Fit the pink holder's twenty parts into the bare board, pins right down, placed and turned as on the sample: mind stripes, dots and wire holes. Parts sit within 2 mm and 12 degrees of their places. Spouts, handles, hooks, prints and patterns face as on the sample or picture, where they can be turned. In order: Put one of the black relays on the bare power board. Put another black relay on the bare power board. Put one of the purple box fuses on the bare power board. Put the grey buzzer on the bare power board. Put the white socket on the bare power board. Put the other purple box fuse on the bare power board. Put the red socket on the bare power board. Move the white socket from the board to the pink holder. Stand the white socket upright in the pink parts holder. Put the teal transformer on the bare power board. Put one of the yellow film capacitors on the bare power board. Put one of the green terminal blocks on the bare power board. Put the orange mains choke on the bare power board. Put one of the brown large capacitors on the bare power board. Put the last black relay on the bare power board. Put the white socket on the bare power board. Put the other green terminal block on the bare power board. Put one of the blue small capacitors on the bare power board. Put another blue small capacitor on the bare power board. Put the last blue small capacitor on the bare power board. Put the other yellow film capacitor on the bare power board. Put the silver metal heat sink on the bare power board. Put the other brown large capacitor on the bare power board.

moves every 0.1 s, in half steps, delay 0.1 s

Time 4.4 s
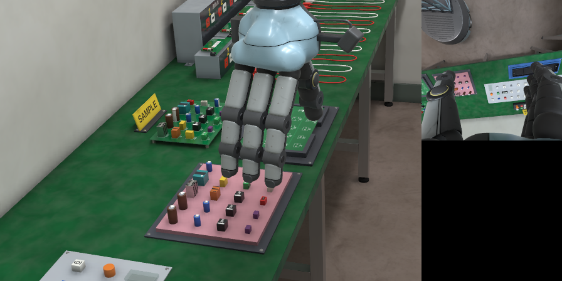C527 R515603451500600500448500415152t500408676i530590678m500590678r470590678e583492535

hold
Ri500503499r500503499
Ri500513494r500513494
Ri500520490r500520490
Ri500528483r500528483
Ri500521485r500521485
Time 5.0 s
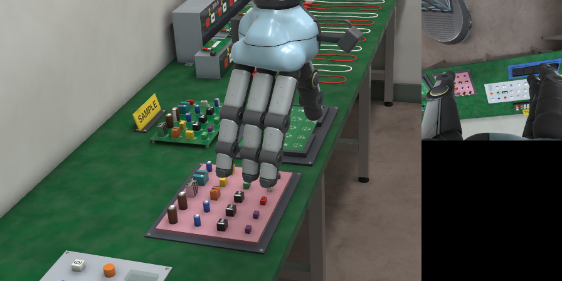C527 R515603451500600499448500415152t500408676i530611668m500590678r470611668e583492535

Ri500511491r500511491
Ri500505496r500505496
hold
Ri500505496r500505496
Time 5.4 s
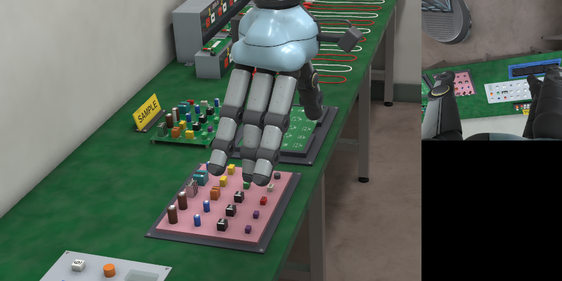C527 R515603451500600499448500415152t500407676i530620661m500590678r470620661e583492535

R501500502i500505496r500505496
hold
R501502508
R499504517
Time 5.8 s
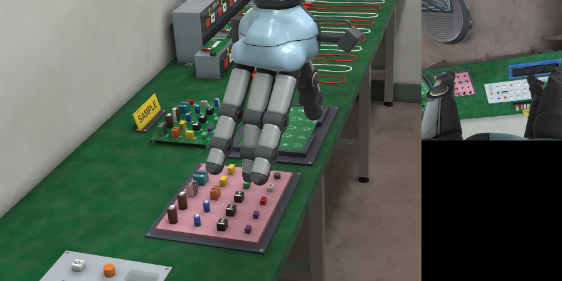C527 R515604451500600500448500415152t500407676i530623659m500590678r470623659e583492535

R498508532499498498500i500503497r500503497
R499512547499498496500
R497516566499498496500
R494520584497498497500
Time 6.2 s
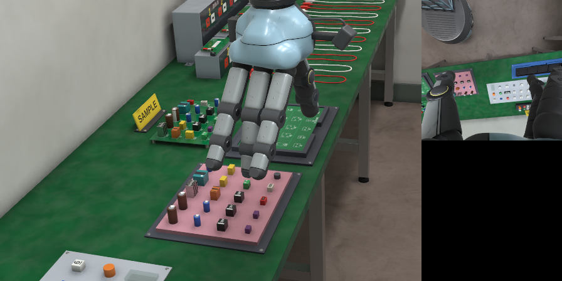C527 R514606461502600499449500414152t500407676i530623659m500590678r470623659e585491539

R493526606496496495500
R492532623498496492500
R489536640498494492500
R489538653496494493500
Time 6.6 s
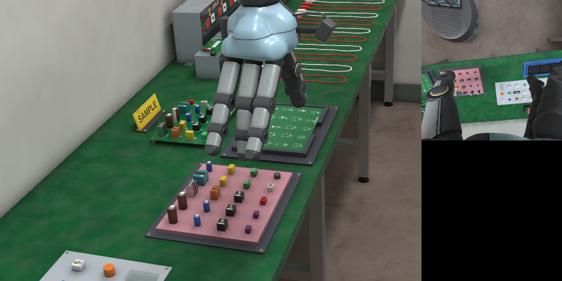C527 R512613485506600496452500412152t500407676i530623659m500590678r470623659e590488549

R490540663495494491500
R490542668497494490500
R488544668497494490500
R488546670499494490500
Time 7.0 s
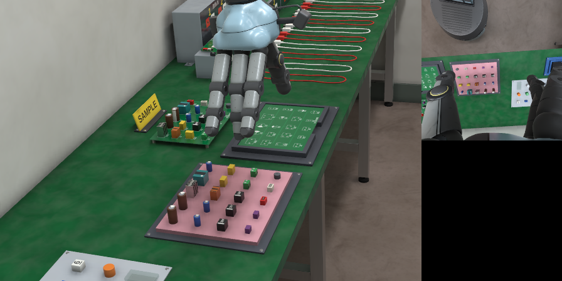C527 R510621520512599493456499410152t500407676i530622659m500590678r470622659e590488561

R489544672499494490500
R488544670497494490500
R488544670498496492500
R488544670499494492500
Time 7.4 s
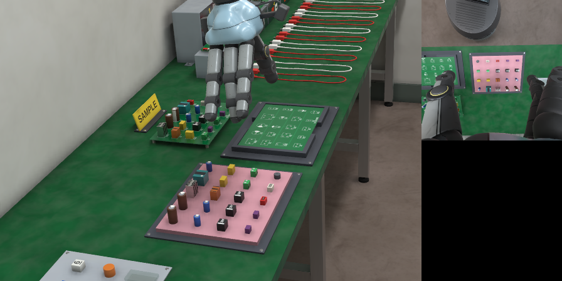C527 R507631556519598490460499409152t500407676i530622659m500590678r470622659e585493576

R487544666499494492500
R486542662499494492500
R490542655499494492500
R490538644499494492500
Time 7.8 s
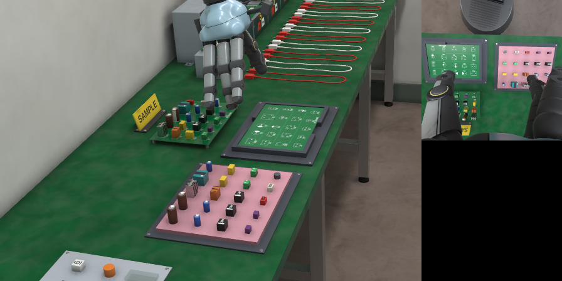C527 R505640590526596489464499407152t500407676i530622659m500590678r470622659e578501592

R489534626500496494500
R489528609500496494500
R493522587501496496500
R495518569501498497500
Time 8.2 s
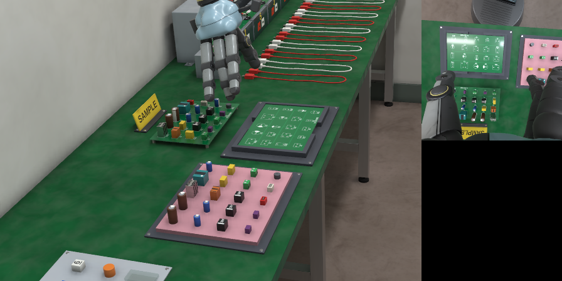C527 R503646613530595489467499406152t500407676i530622659m500590678r470622659e573510604

R497514549501498497500
R496508533
R497506518
R499500509
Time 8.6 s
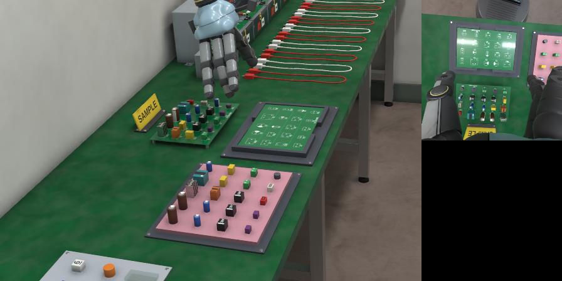C527 R502648621532594489468500405152t500407676i530622659m500590678r470622659e571514608

R499500504
hold
hold
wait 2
R501500496t500502500i500502498m500498500r500502498
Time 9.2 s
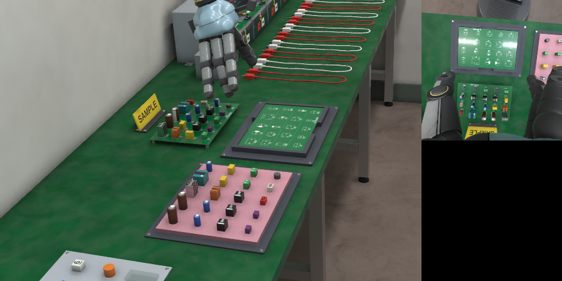C527 R502648622531594489468500405152t500407676i530622659m500590678r470622659e571514608

R501502489t500505500m500495500
R498504475501500502500t500508500m500492500
R498508461500500506500t500510500m500490500
R496512444501500508500t500511500m500490500
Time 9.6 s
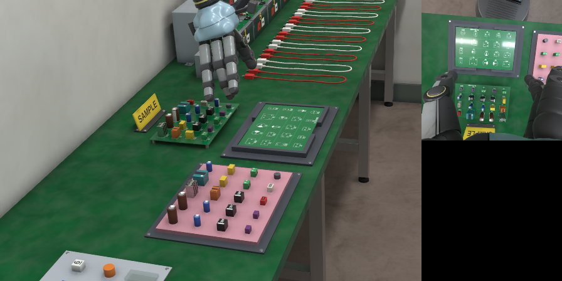C527 R502649617530595489468500405142t500416676i530621660m500581679r470621660e572513606

R497514432501500508500t500509499m500490499
R494516424501502508500t500507499m500490499
R496516423501502510500t500506500m500490500
R497516425501500510500t500506500m500489500
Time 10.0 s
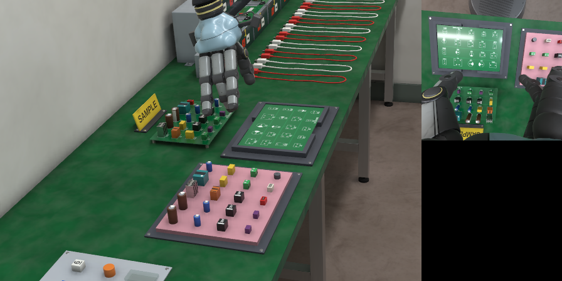C527 R501653602524597490467499406119t500425676i530621660m500568678r470621660e572509600

R497516425501500510500t500507500m500489500
R494516424501502510500t500508500m500488500
R496516423501502510500t500508500m500489500
R496516423501500510500t500509500m500489500
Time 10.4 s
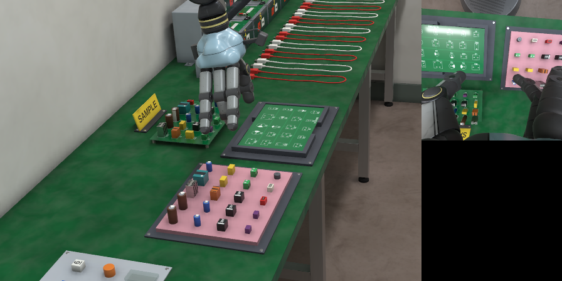C527 R500656586517598492466498406098t500433676i530621660m500554678r470621660e571507594

R494516424501500510500t500509500m500489500
R494516424501500510500t500509500m500488500
R496516423501500508500t500509500m500488500
R497516425499500509500t500509500m500488500
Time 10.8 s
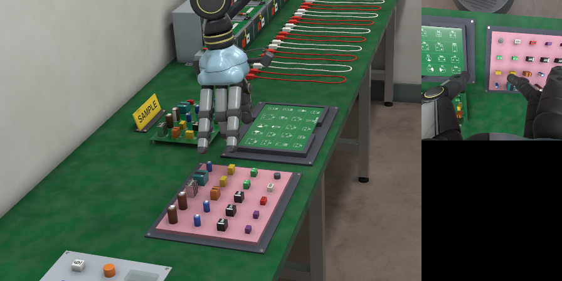C527 R499660570511599493466497406074t500443676i530621660m500541678r470621660e569505586

R497516425499502511500t500509500m500488500
R497516425501502510500t500510500m500488500
R496516423501500510500t500511500m500489500
R495518426501500510500t500512500m500495500
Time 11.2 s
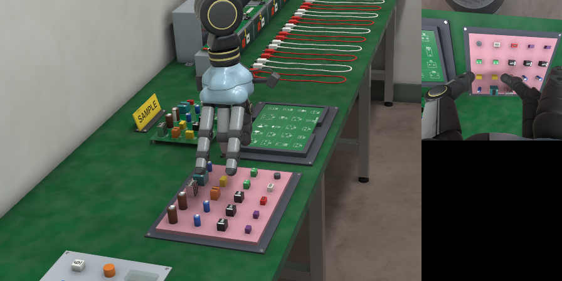C527 R498663554504600493466495406049t500454676i530621660m500527678r470621660e566504578

R497520434501500508500t500512500m500496500
R497522446500500506500t500512500
R498526463499500504500t500512499
R499524479t500502499m500498499
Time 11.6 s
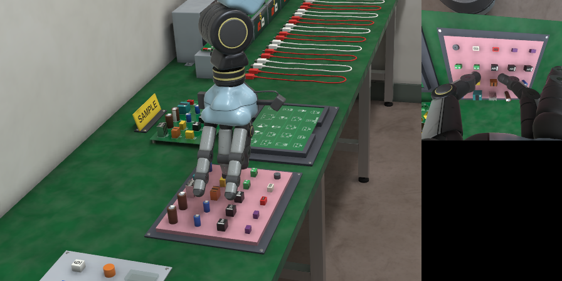C527 R497668543499600494466494406032t500467676i530621660m500523678r470621660e562506571

R499522492501500502500t500506498i500501499m500489497r500501499
R499514498t500502500i500503497m500501500r500503497
R501508502t500504500m500503501
R501502502t500503501
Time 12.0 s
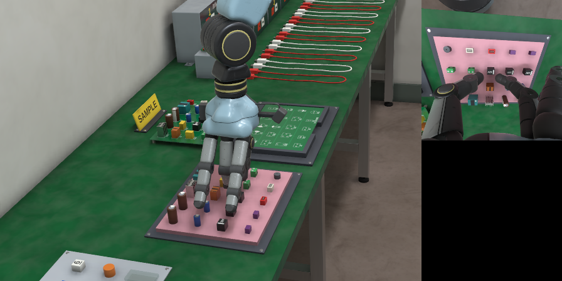C527 R497671542498600494466494406025t500471675i530621661m500519677r470621661e560507570

Rt500501500m500501500
Rt500506499i500502498m500490497r500502498
Rt500501500i500504496m500501500r500504496
R500500500t500502500i500504496m500499500r500504496
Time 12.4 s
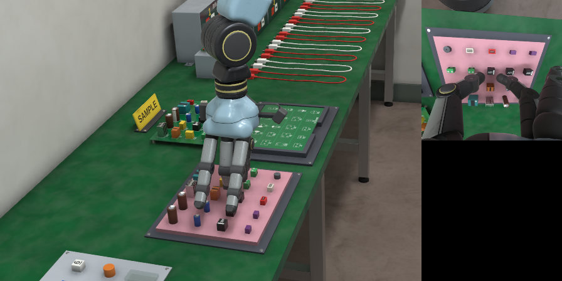C527 R497672542498600494466494406019t500475675i530620661m500517676r470620661e560507570

Rm500505502
Rm500503501
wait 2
R502504499500502500500
R503508497
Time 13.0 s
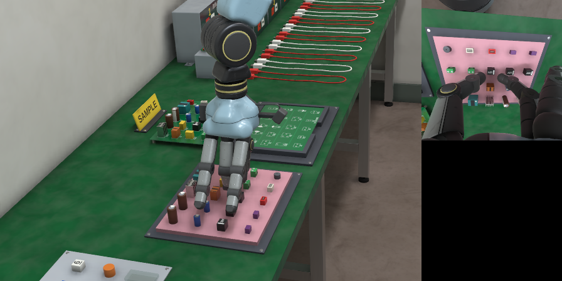C527 R497672542498600494466494406024t500475675i530620661m500522678r470620661e560507570

R503512497
R501512497
R500510500
R500510500
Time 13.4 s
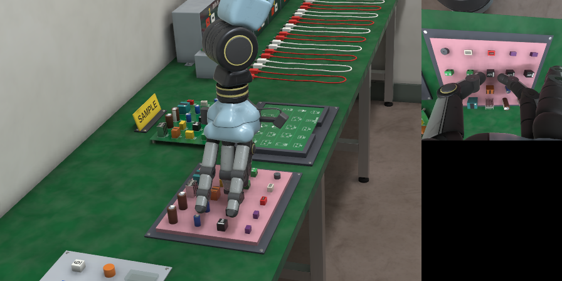C527 R497674541498600494465494407024t500475675i530620662m500523678r470620661e558509569

R501510502
R501512502
R500510500
hold
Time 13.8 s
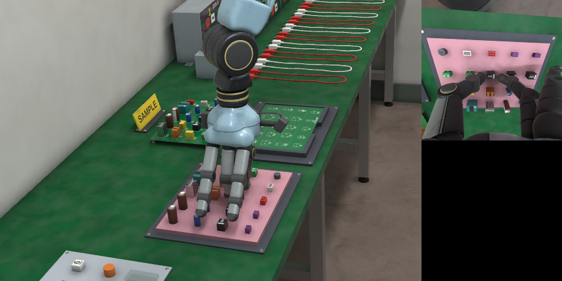C527 R497677541498600494465494407024t500475675i530620662m500523678r470620661e557510569

R500504500
hold
R500504500
R500504500
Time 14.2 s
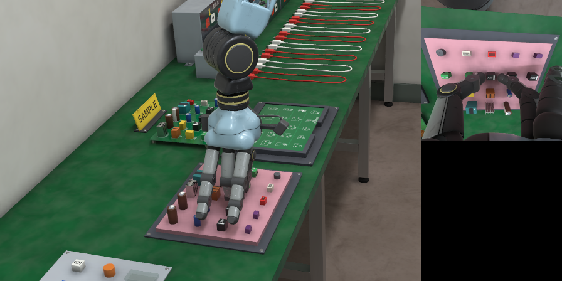C527 R497677541498600494465494407024t500475675i530620662m500523678r470620661e556510569

hold
R500502500
R500500500
hold
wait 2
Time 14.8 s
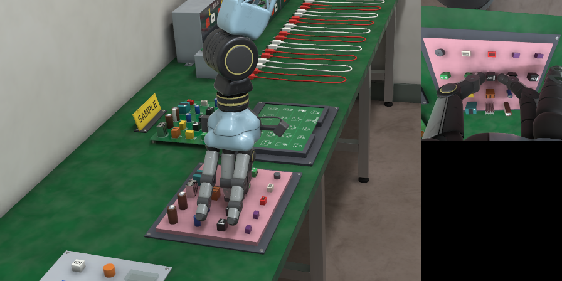C527 R497678541498600494465494407024t500475675i530620662m500523678r470620661e556511569

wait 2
Rt500502501m500497500
R502498499t500504500m500495500
Rt500504500m500495500
Rt500505500m500495500
Rt500500501m500495500
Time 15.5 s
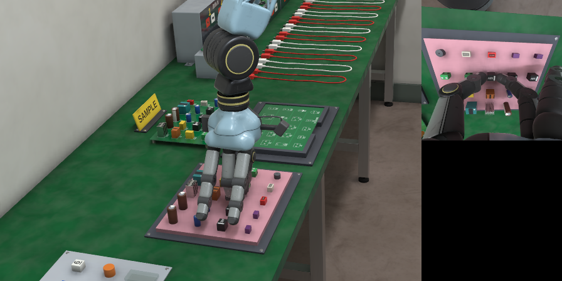C527 R497678541498600494465494407017t500478676i530620662m500518678r470620661e556510569

Rt500502499i500504496m500496498r500504496
Ri500501499m500496498r500501499
Rt500506498i500499500m500495498r500499500
Rt500505499
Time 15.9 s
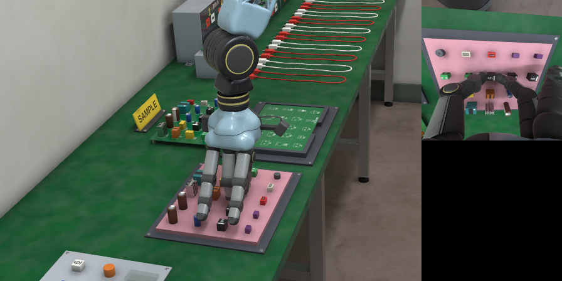C527 R497678541498600494465494407015t500478676i530617664m500517678r470617664e556510569

R500496500i500501499r500501499
R500490500
R500476500i500503497m500494498r500503498
R501466502
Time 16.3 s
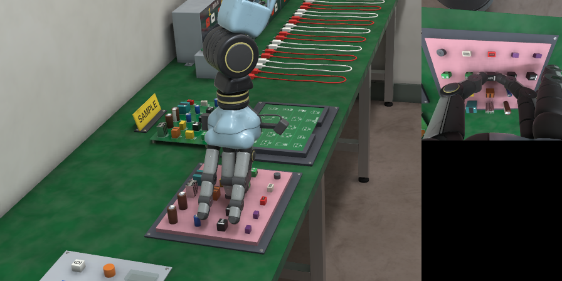C527 R497675541498600494465494407015t500479676i530613667m500518678r470614666e558509569

R503458510
R509456520
R519464540
R529476564
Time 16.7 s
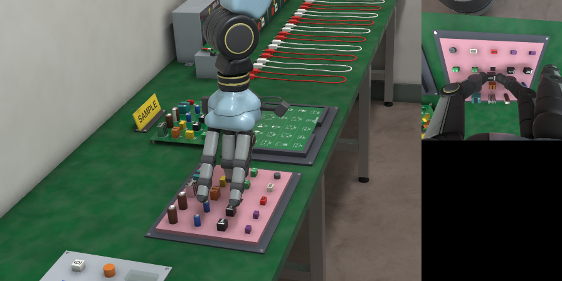C527 R499667545498600494465494407015t500479676i530611668m500518678r470616664e565504572

R539488586
R543496598
R548500602
R546500603502500499500
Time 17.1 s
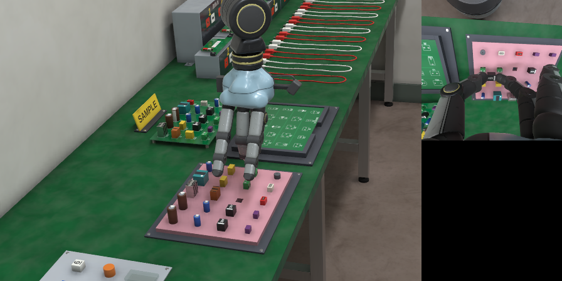C527 R508666565498600494465494407015t500479676i530611668m500518678r470616664e574501582

R546500603
R546500603
R547500605
R546502603
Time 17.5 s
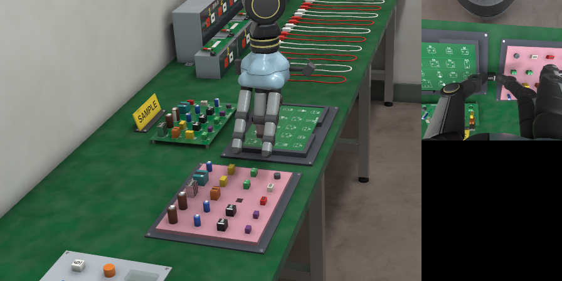C527 R517665587498600495465494406015t500479676i530611668m500518678r470616664e582499592

R544508595500498500500
R539516586
R529524564
R519530540
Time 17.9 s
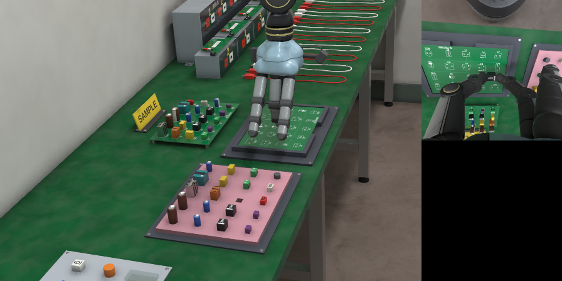C527 R525668603498600494466494406015t500479676i530611668m500518678r470616664e588500600

R508532518
R502530508
R500520500
R500510500
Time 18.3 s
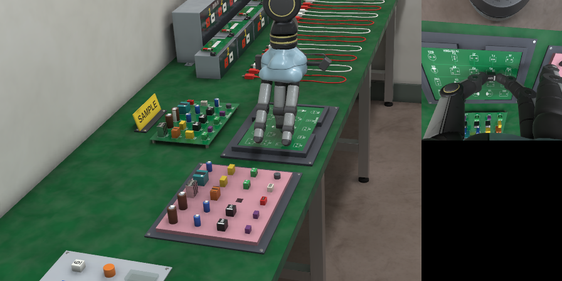C527 R526675607498600494466494406015t500479676i530611668m500518678r470616664e585504605

hold
hold
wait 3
R500502500
R498504501502500499500
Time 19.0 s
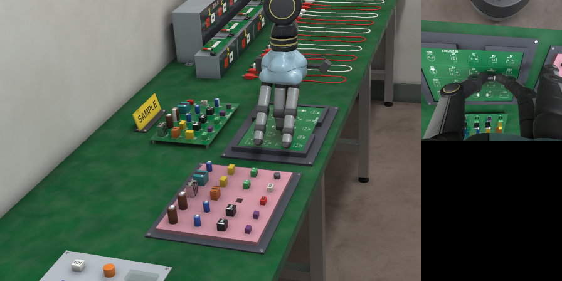C527 R527675607498600495466494406015t500479676i530611668m500518678r470616664e584504605

R498504501
R499504498
R500506500
R500506500
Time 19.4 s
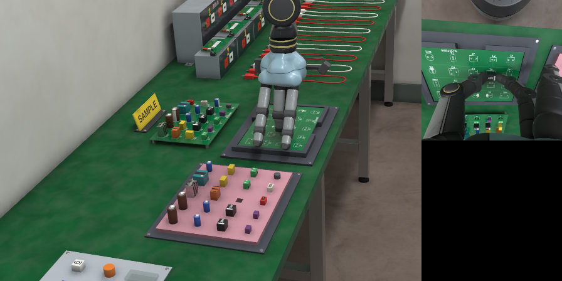C527 R526676607498600495466495406015t500479676i530611668m500518678r470616664e583505605

R500498500
hold
hold
hold
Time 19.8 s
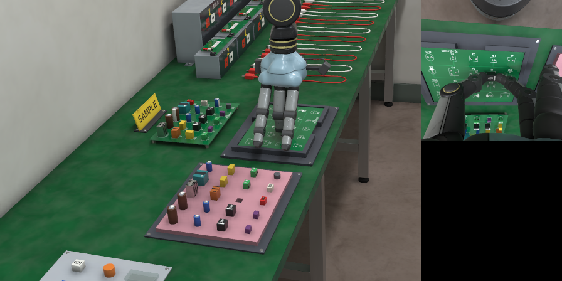C527 R526676607498600496466495406015t500479676i530611668m500518678r470616664e583505605

hold
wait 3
R500502500
R500504500
R500504500
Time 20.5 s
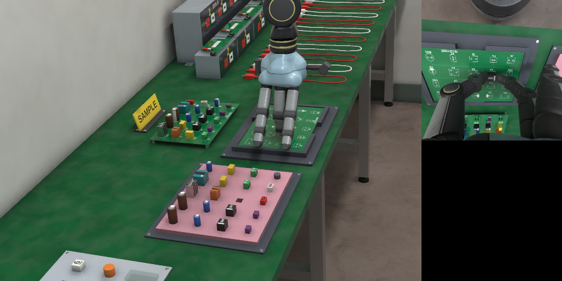C527 R526676607498600495466495406015t500479676i530611668m500518678r470616664e582505605

R500502500
hold
hold
Rt500502499i500503498m500497499
Rt500501500i500501500m500499500
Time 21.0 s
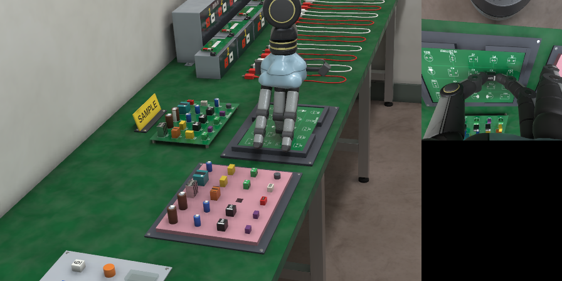C527 R526677607498600495466495406015t500479676i530611668m500518678r470616664e582505605

Rt500499500m500501500
hold
Rt500498500m500501500
Rm500501500
